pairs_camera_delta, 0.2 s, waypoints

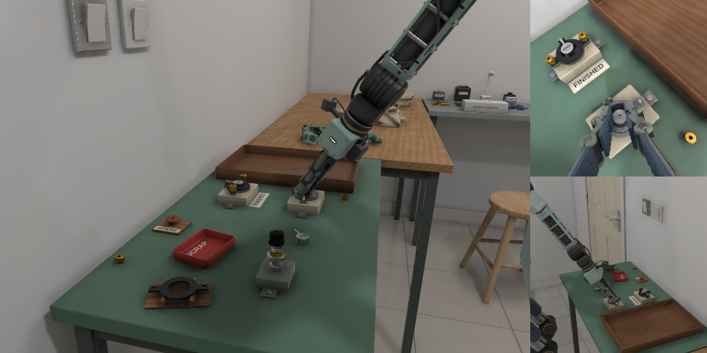R 98 18 944, -44 66 61, 64 -24 73, 19. Camera 388, 1 -94 -34

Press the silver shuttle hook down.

position x=+0 y=+3 z=+1 rotation rx=-0.3 ry=+0.0 rz=+0.0 grip=+15
